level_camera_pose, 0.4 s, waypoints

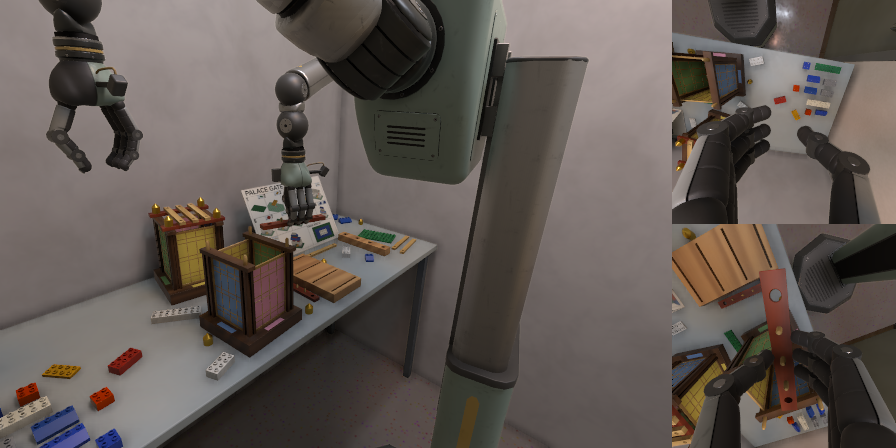R -95 300 859, 3 100 -2, 53 -3 -85, 20, tips 0 -21 146, 23 16 147, 0 17 147, -23 18 146. L -379 112 565, 0 100 1, -57 0 -82, 31, tips 0 25 145, 23 -23 147, 0 -23 147, -23 -24 147. Base. Camera 604, 1 34 94, 100 -4 0
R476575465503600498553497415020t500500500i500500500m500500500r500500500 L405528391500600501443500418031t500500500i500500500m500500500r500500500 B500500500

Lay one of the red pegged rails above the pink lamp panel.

R467569448504600498572495431005t500506498i500496499m500497499r500498499 L405528391500600501443500418030t500501500i500501500m500501500
